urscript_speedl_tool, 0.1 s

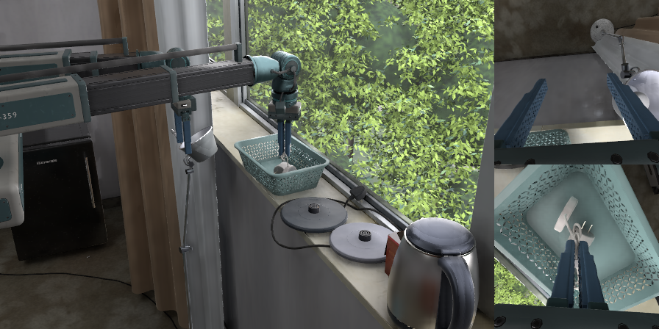R 85 590 1375, 0 100 0, -96 0 28, 4. L -197 590 1447, 0 100 0, -36 0 93, 80. Camera 677, -1 41 91, 100 3 0

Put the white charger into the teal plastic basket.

speedl(in_tool([-0.135, 0.109, 0.000, 0.00, 0.00, 0.00]), a=5) # right
rq_move(255) # right
speedl(in_tool([0.000, 0.000, 0.000, 0.00, 0.00, 0.00]), a=5) # left
rq_move(0) # left
